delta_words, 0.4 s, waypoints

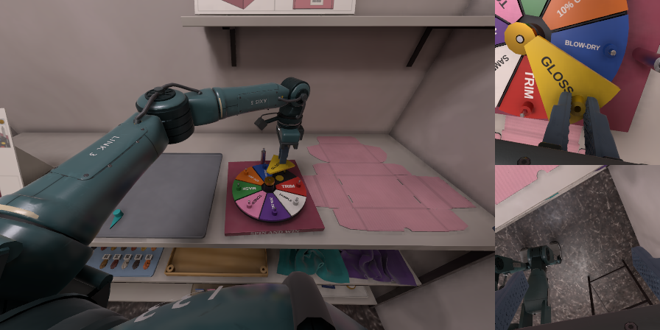R 471 248 118, 0 100 0, 96 0 -27, 110. L 116 336 436, 0 100 0, 1 0 100, 15. Base. Head 16 40. Camera 1300, 0 64 77, 100 0 0

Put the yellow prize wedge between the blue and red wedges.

R right 0 L right 18 down 14 away 5 ccw 2 close 15 B500500500
